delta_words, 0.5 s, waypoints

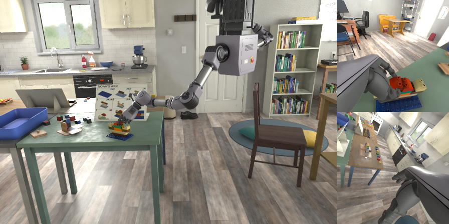R 485 103 2184, 0 100 0, -75 0 66, 96, tips 15 -12 123, 26 105 124, 5 106 125, -16 106 122, -40 102 103. L -329 561 1525, -55 78 29, 35 -10 93, 16, tips 14 -24 124, 22 -64 126, 5 -45 63, -12 -43 56, -28 -40 51. Base. Camera 668, -1 31 95, 100 3 0

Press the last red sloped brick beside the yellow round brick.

R right 0 L left 3 down 5 away 2 tipaway 1 ccw 2 close 15t502487498i499512497m500501501r500500500l500500500 B500500500
